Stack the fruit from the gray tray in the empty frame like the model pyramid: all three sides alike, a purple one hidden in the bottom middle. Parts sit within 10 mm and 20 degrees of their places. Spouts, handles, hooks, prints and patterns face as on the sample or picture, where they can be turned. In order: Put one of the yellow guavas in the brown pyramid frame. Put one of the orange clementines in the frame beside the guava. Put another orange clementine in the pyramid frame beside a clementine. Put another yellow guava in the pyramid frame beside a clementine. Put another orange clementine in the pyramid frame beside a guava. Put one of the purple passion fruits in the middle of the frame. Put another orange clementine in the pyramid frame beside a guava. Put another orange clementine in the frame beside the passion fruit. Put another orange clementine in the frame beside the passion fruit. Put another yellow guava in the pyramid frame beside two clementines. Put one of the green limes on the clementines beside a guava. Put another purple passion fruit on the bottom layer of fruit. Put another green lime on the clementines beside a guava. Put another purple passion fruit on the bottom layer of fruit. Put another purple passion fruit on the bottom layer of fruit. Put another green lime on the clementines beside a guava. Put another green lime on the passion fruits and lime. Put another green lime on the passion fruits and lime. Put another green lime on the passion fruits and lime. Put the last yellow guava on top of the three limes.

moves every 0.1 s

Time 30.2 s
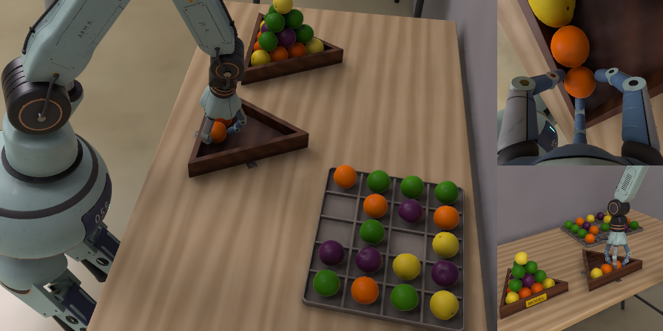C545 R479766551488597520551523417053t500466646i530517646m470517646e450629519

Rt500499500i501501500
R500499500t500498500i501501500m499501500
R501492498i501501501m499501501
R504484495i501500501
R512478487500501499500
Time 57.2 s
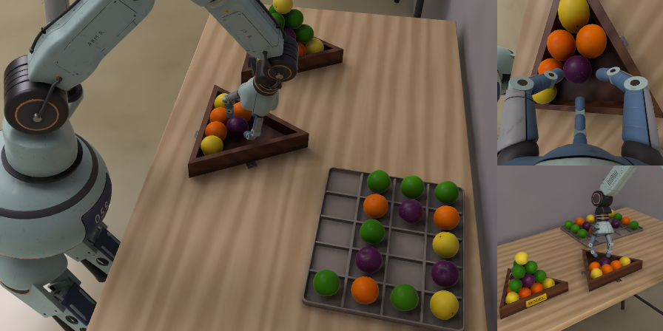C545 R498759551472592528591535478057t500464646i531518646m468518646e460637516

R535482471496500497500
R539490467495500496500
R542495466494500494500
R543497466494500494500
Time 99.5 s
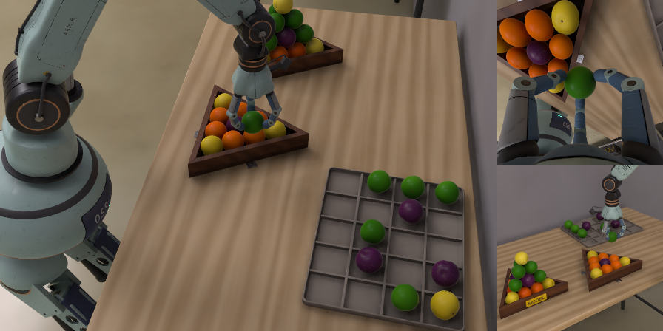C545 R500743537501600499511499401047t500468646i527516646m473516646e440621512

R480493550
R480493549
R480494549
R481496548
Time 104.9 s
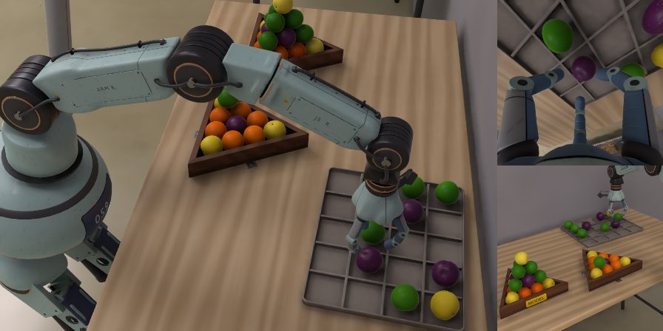C545 R557758455500600500516500401056t500464646i531518646m469518646e477667481

R505513494
hold
hold
hold
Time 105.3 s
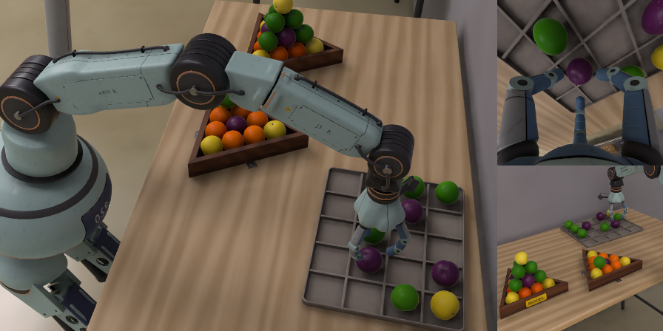C545 R558760454501600499516499401056t500464646i531518646m469518646e478671480

hold
R500507500
R500514500
R501518500
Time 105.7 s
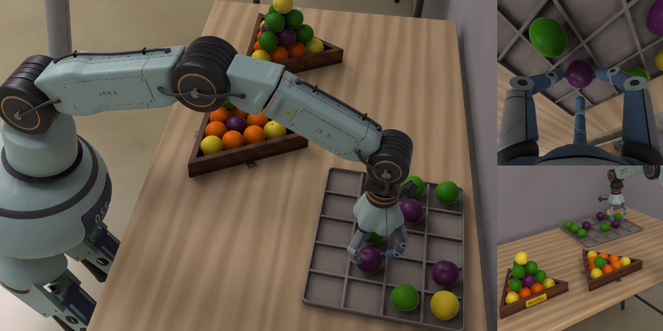C545 R558763454501600499516499401056t500464646i531518646m469518646e478672480

R501519501
R500515501
R500511500t500504500i496498500m504498500
R500506500
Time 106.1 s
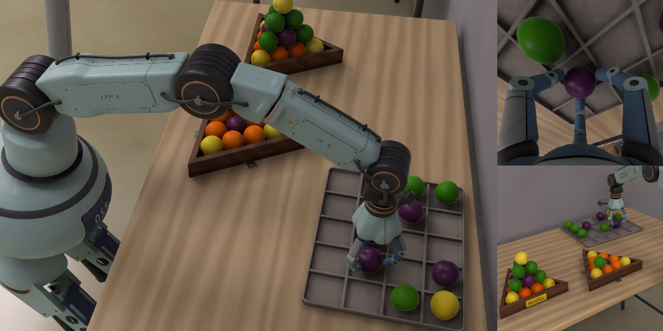C545 R558769455501600499516499401053t500466646i530517646m470517646e479676479

R500503500t500504500m504498500
Rt500500501i499500500m501499500
Rt500503499i495497498m505497498
Rt500507498i491495497m509494497
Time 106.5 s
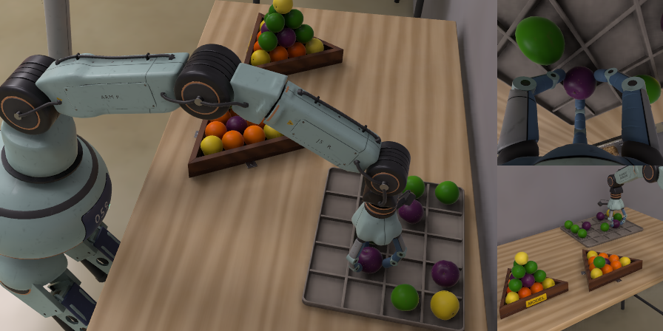C545 R558770455501600499516499401049t500467646i528516646m472516646e479676479

Rt500509497i489494496m511493496
Ri490494497m511494497
hold
hold
R500498500
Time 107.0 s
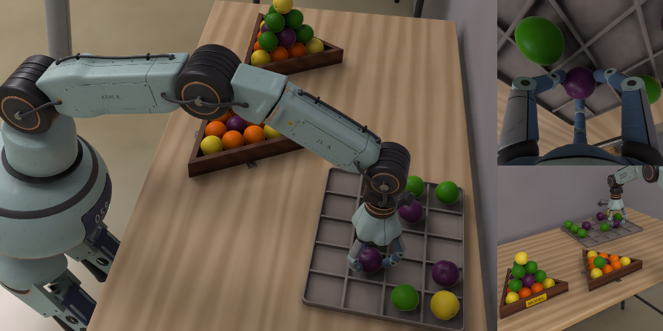C545 R558770455501600499516499401047t500468646i527515646m473516646e480676479

R500495500
R500490500
R499485502
R495480507
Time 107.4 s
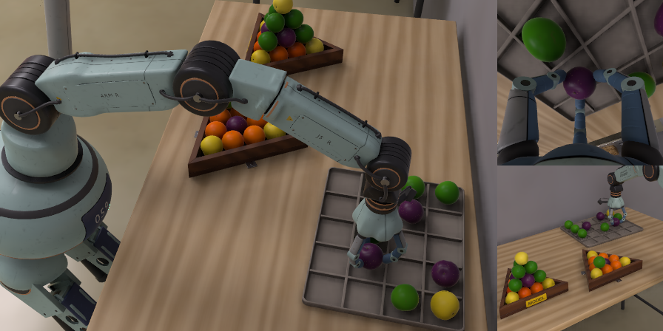C545 R558766455501600499516499401047t500468646i527515646m473516646e479673480

R490477513500499500500
R483478522500498500500
R477481530500496501500
R473485536500495501500
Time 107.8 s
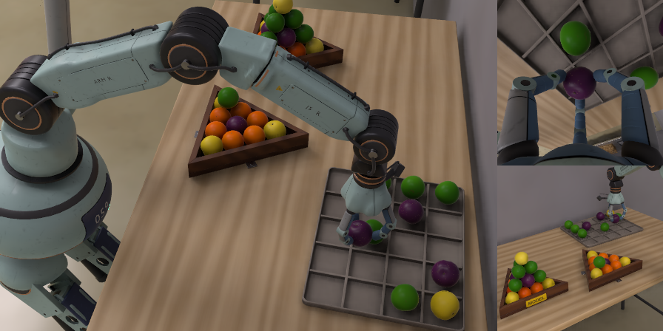C545 R551757464501600499519499402047t500468646i527515646m473516646e473658485

R470489540501494500500
R468490542501494500500
R467491543500494501500
R467492543500493501500
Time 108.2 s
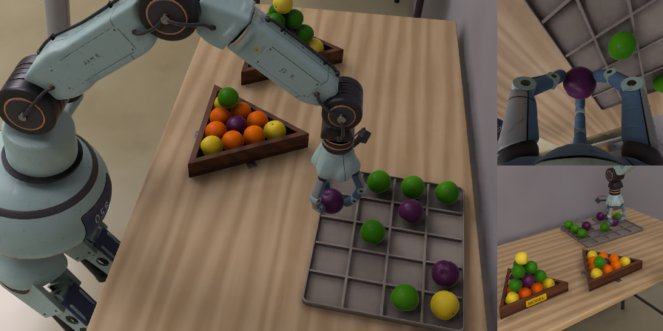C545 R538752483501600499528499404047t500468646i527515646m473516646e464642494

R468492542500493501500
R468492543501494501500
R468492543501494500500
R468492542500494500500
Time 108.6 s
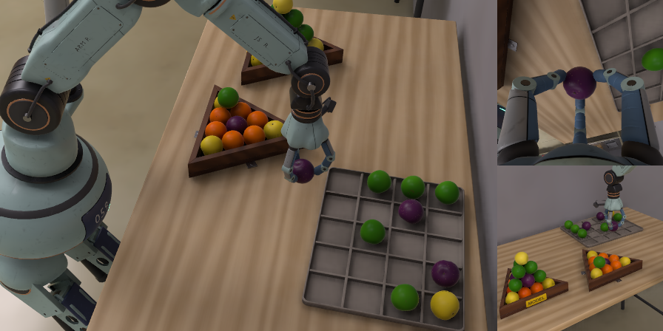C545 R525749502501600499538499407047t500468646i527515646m473516646e455632502

R468492542500493501500
R468492542501493501500i491496498m509494497
R468492542501494501500
R468492543500494501500
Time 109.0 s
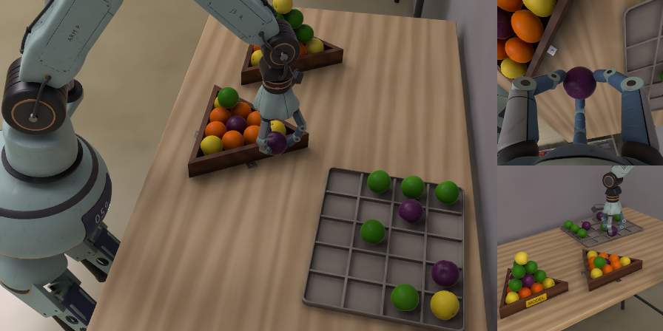C545 R511745520501600500547499412047t500468646i527515646m473516646e446625508

R468492543500494501500
R468492543501493500500
R468492542501494500500
R468493543501494501500
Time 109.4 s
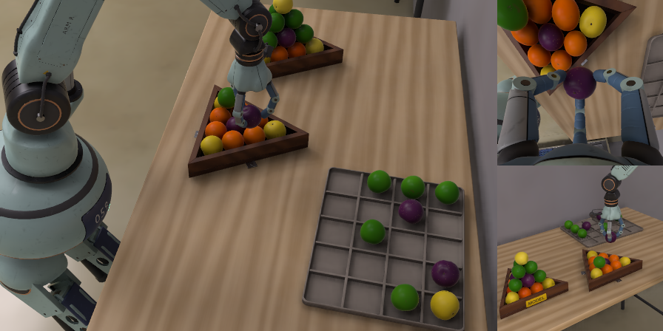C545 R497742540502600500555499416047t500468646i527515646m473515646e437620514

R469495542501494501500
R473501536500496501500
R477507530500498501500
R486512519
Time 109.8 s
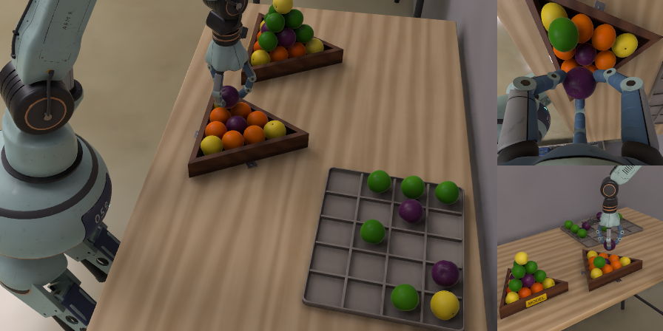C545 R485742556501600499560499420047t500468646i527515646m472515646e434619519

R494513509
R498509502501500500500
hold
R500500500
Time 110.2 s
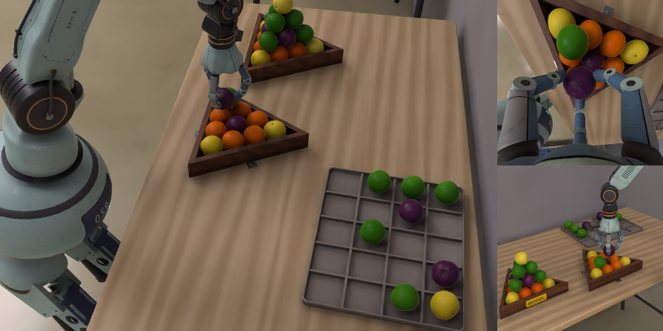C545 R484746558501600500560500420047t500468646i527515646m472515646e436620521

hold
hold
hold
R500507500
R500514500
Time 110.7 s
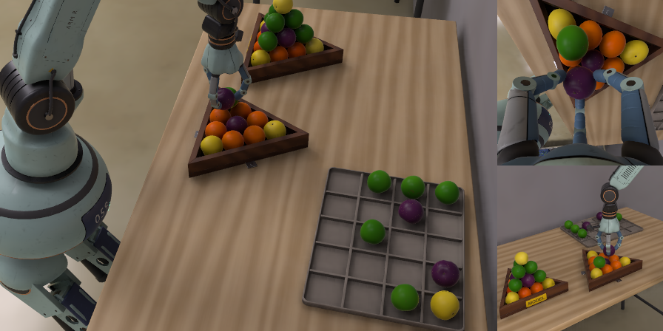C545 R484747558501600500560500420047t500468646i527515646m472515646e436621521

R501518499
R501518499
R500514500
R500510500t500506499i493496498m507496498
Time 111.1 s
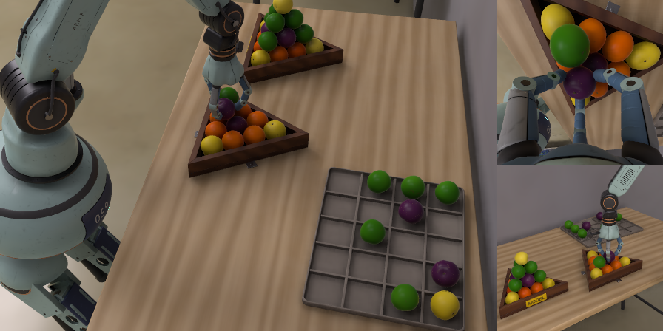C545 R484754558501600500560500420047t500468646i527515646m472515646e441624524

R500506500t500502499i498499499m502498499
Rt500499500i501501500m499500500
Rt500497500i503502500m497502500
R500500500t500497500
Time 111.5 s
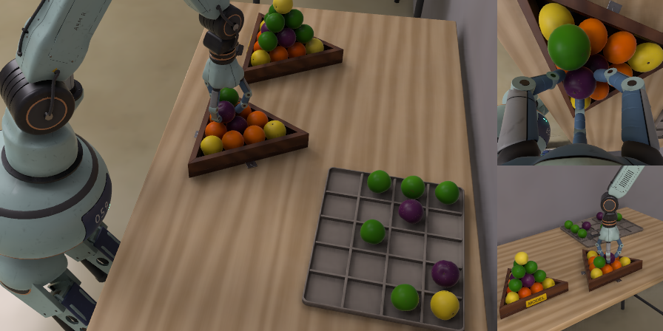C545 R484756558501600500560500420051t500466646i529516646m471516646e442624525

hold
Ri502501500
R501498500m499501500
R501491499
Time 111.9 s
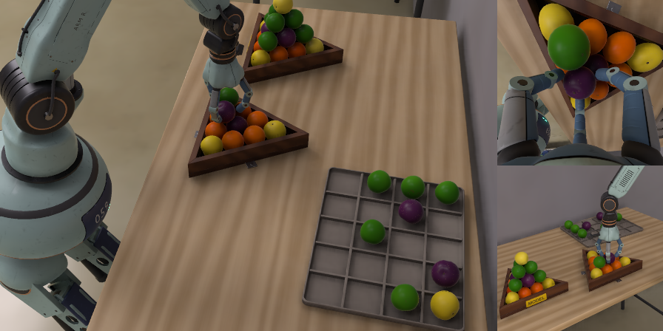C545 R484755558501600500560500420056t500464646i531518646m469518646e441624524

R502482498i501501500
R509474490
R518470481500502500500t500499500
R527479472500504501500
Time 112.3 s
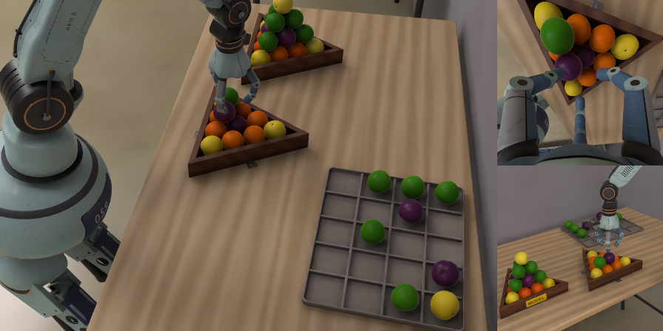C545 R490744552501600501559500419057t500464646i532518646m468518646e437620519

R535490465500505501500
R538499462499505500500
R538504461499505499500
R538505461499505499500
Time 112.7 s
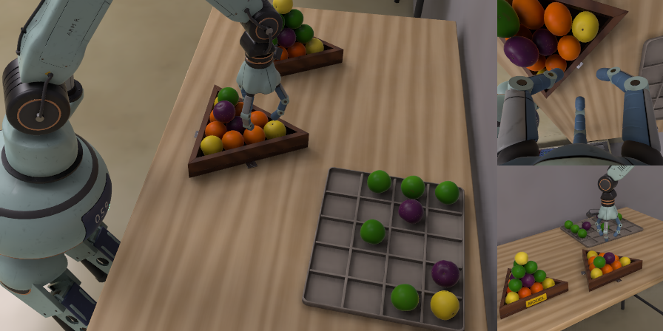C545 R506744535500600500552500415057t500463646i532518646m468518646e442623514

R538505461500505500500
R538505461500505500500
R538506461499505499500
R537506462499506499500
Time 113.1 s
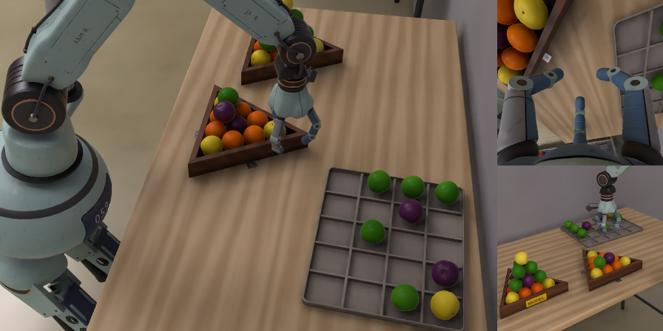C545 R522746517500600500545500411057t500463646i532518646m468518646e452629508

R538505462499506499500
R538505461499505500500
R538505461500505500500
R538506461500506499500
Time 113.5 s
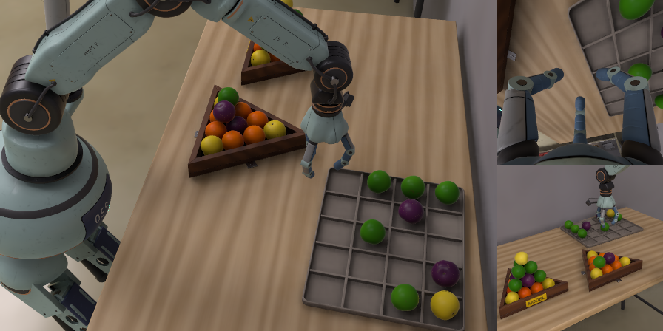C545 R538748500500600500538500407057t500463646i532518646m468518646e462639502

R538505461499505499500
R538506461499505499500
R538507462500505499500
R537511462500505499500
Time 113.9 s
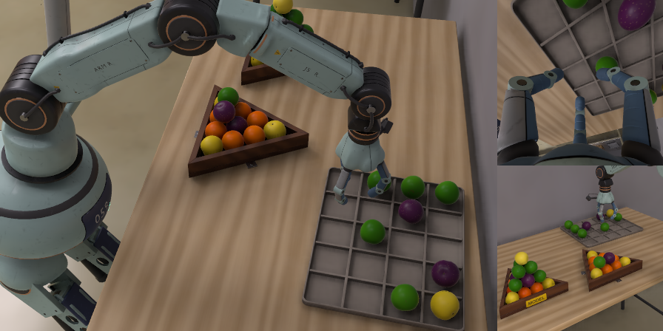C545 R554751483500600500530500405057t500463646i532518646m468518646e472653494

R534514465499504499500
R524519475
R514520487
R506513495
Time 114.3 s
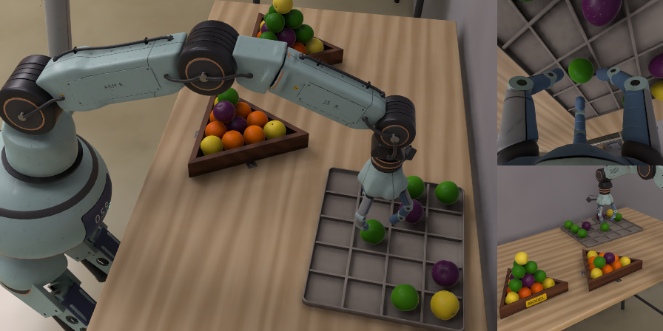C545 R562759473500600499528499404057t500463646i532518646m468518646e480670489

hold
hold
R500500500500500500500
hold
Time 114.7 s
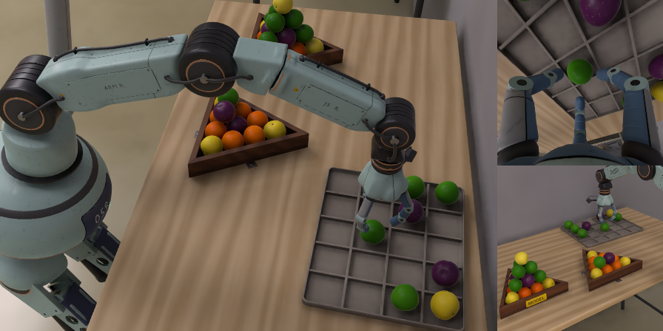C545 R562760473500600499528499404057t500463646i532518646m468518646e480671489

hold
hold
R500507501
R500514501
R500518500
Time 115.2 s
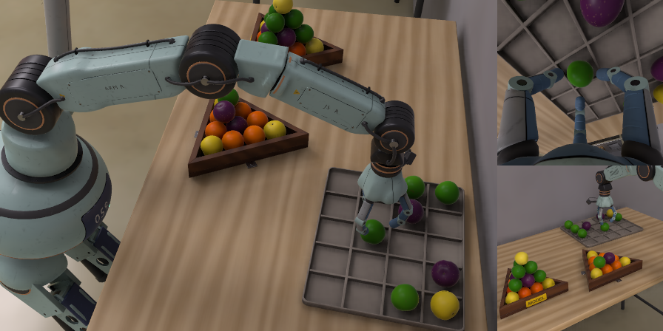C545 R562762473500600499528499404057t500463646i532518646m468518646e481673489

R500518500
R500515500
R499511500500501500500t500504500i496498500m504498500
R499506500
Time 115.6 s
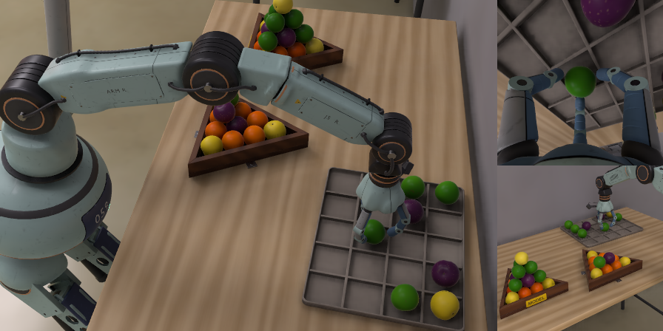C545 R562769473500600499527499404056t500464646i531518646m469518646e482676489

R500503500t500504500i496498500m504498500
Rt500504500i499499500m501500500
Rt500501500i497498499m503498499
Rt500504499i493496498m507496498
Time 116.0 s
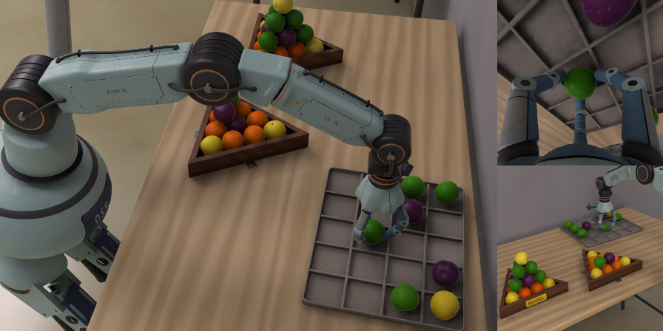C545 R562770473500600499527499404051t500467646i529517646m471517646e482676489

Rt500507497i489493496m511493496
Rt500508498
hold
Ri490495497
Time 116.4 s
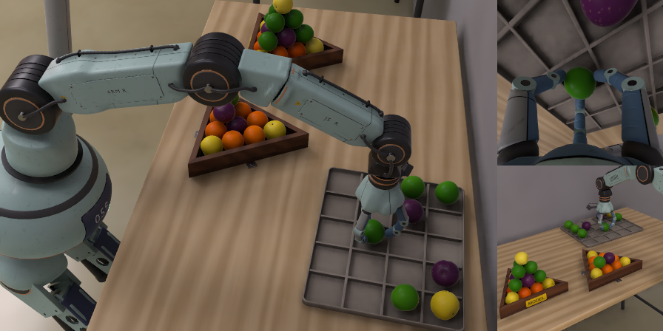C545 R562770473500600499527499404048t500468646i528516646m473516646e482676488

R500498500m510495497
R500495500
R500489500
R499484501
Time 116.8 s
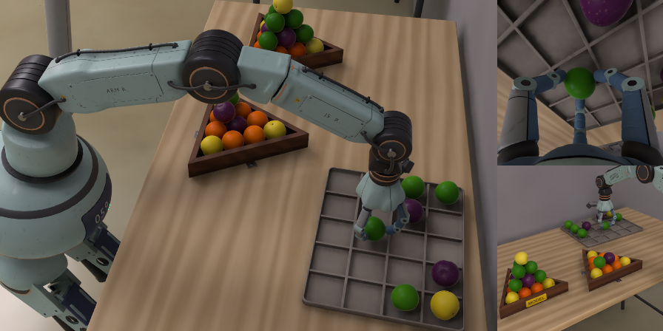C545 R562767473501600499527499404048t500468646i528516646m473516646e481675489

R493480506500499500500
R486476512
R477477519500498500500
R469479526500496500500
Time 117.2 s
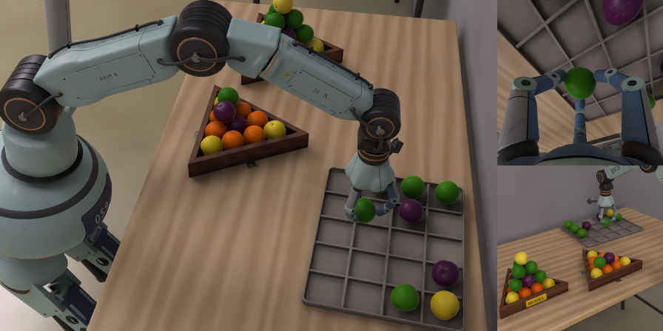C545 R555757480501600499529499404048t500468646i528516646m473516646e477662491

R463484531500494500500
R459487534500493501500
R458489535501493501500
R457490536501494501500
